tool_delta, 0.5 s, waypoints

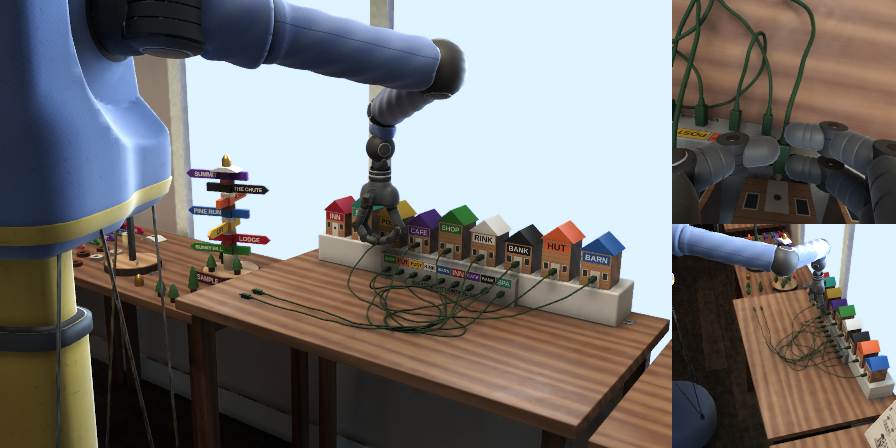R 116 542 1918, 0 100 2, -85 -1 53, 4, tips 0 -15 159, 15 10 159, -15 12 160. Base. Camera 649, 0 25 97, 100 0 0

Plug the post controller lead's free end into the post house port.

R478500499501503498496t500516490i500489493m500485492 B500500500
